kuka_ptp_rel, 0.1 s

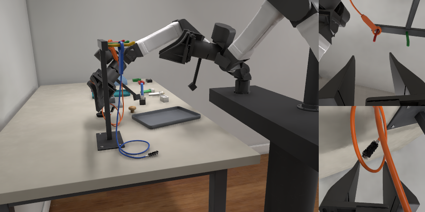R joints 4 58 56 18 62 12, 678 -165 73, 61 52 -59, -26 84 47, 40. L joints 60 34 105 -70 139 -10, 456 -113 255, 96 -15 23, 18 98 -10, 60. Camera 643 805 331, -18 -95 -26, -98 19 -3

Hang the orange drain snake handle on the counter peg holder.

R: PTP_REL {A1 -0.56, A2 -1.39, A3 1.00, A4 0.66, A5 -0.30, A6 -0.23}
